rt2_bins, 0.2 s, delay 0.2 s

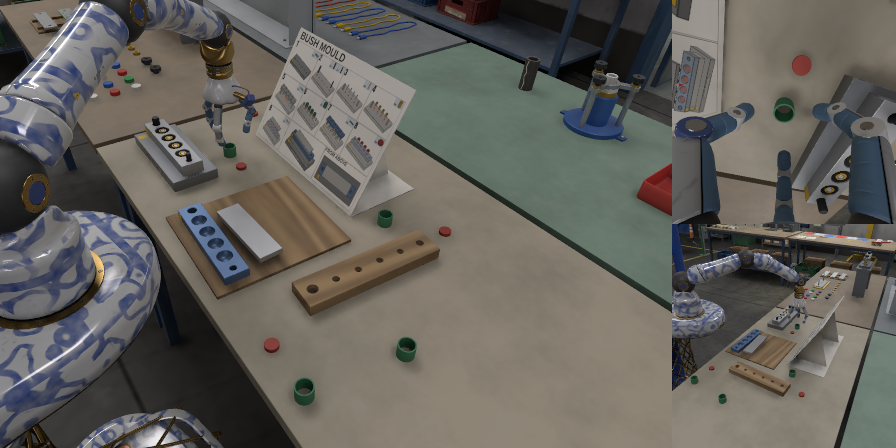R 608 307 69, 2 1 -100, -91 41 -1, 75, tips 0 -46 146, 39 23 146, -39 23 146. Base. Camera -30 -622 707, 57 50 -64, 68 -73 3

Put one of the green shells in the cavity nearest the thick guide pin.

0 129 128 121 128 129 128 144 128 134 128 122 124 128 134 124 128 128 128 128
